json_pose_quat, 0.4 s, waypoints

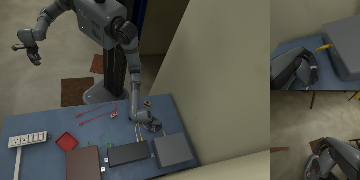R 439 -192 168, 7 56 -83, -6 -82 -56, 6, tips 17 30 108, 25 62 109, 6 44 75, -13 40 67. L 200 663 2, 23 26 -94, 92 -38 12, 0, tips 15 -35 106, 25 -56 109, 6 -45 63, -14 -43 56. Base. Camera 659 653 1049, -50 -24 -83, -62 77 15
{"right": {"position": [0.439, -0.192, 0.168], "rotation": [0.294, -0.955, 0.041, -0.023], "gripper": 0.006, "thumb": [0.017, 0.030, 0.108], "index": [0.025, 0.062, 0.109], "middle": [0.006, 0.044, 0.075], "ring": [-0.013, 0.040, 0.067]}, "left": {"position": [0.200, 0.663, 0.002], "rotation": [0.042, -0.812, -0.556, -0.171], "gripper": 0.000, "thumb": [0.015, -0.035, 0.106], "index": [0.025, -0.056, 0.109], "middle": [0.006, -0.045, 0.063], "ring": [-0.014, -0.043, 0.056]}, "base": [0.000, 0.000, 0.000]}

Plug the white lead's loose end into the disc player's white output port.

{"right": {"middle": [0.006, 0.043, 0.075], "ring": [-0.013, 0.040, 0.066]}, "left": {"position": [0.200, 0.663, -0.003], "thumb": [0.018, -0.040, 0.105], "index": [0.025, -0.050, 0.106], "ring": [-0.013, -0.043, 0.056]}}
